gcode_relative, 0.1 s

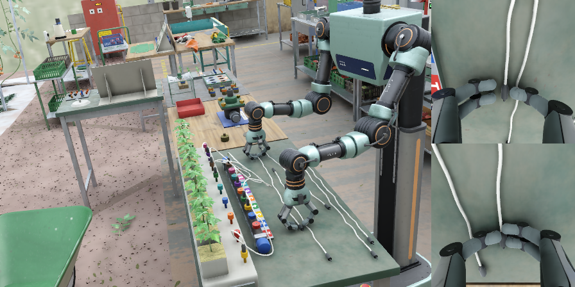R 460 -252 0, -1 -9 -100, 99 -13 0, 2, tips 0 -11 128, 12 6 130, -12 10 130. L 576 310 6, 1 9 -100, -99 15 0, 20, tips 0 19 130, 12 -18 131, -12 -18 130. Base. Camera 1157 1344 843, -28 -87 -40, -93 35 -12

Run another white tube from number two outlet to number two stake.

T1 G91 G1 X0.0 Y0.0 Z0.0 A0.0 B0.0 C0.0 S0.0
T2 G91 G1 X-0.6 Y-0.5 Z-2.2 A0.0 B0.0 C0.0 S19.6
